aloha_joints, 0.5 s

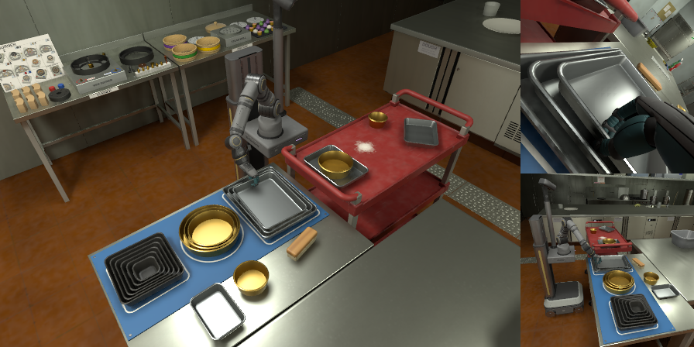R joints 61 28 2 97 45 47 -93, 384 -346 832, -1 0 -100, 100 7 -1, 1, tips 14 31 106, 18 45 102, 5 44 99. Torso joints 433. Base. Camera 1451 -1015 1990, -63 42 -66, 59 81 -5
[1.058, 0.490, 0.037, 1.685, 0.789, 0.818, -1.615, 0.01, 0.014, 0.031, 0.106, 0.018, 0.045, 0.102, 0.005, 0.044, 0.099, 0.433, 0.000, 0.000, 0.000]

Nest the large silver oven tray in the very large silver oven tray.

[1.031, 0.436, 0.011, 1.640, 0.728, 0.893, -1.516, 0.20, 0.013, 0.019, 0.105, 0.018, 0.057, 0.104, 0.007, 0.055, 0.102, 0.433, 0.000, 0.000, 0.000]
